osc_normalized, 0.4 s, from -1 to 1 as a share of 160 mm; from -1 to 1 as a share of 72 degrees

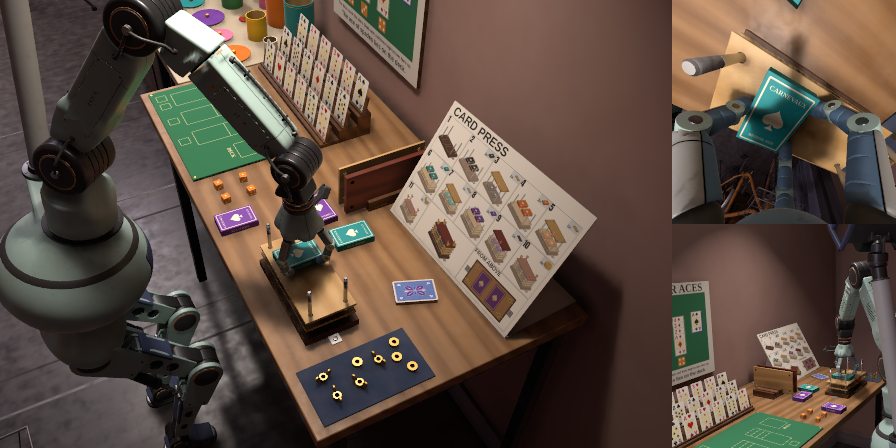R 312 -311 86, -1 2 -100, 1 -100 -2, 67, tips 0 -48 147, 33 21 146, -32 21 146. Base. Camera -27 -1146 1079, 32 63 -71, 89 -45 0

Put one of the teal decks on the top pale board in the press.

[0.000, -0.002, -0.017, 0.000, 0.000, 0.000, 0.26, 0.000, -0.039, 0.011, 0.001, 0.030, 0.006, 0.004, 0.029, 0.004, 0.000, 0.000, 0.000]
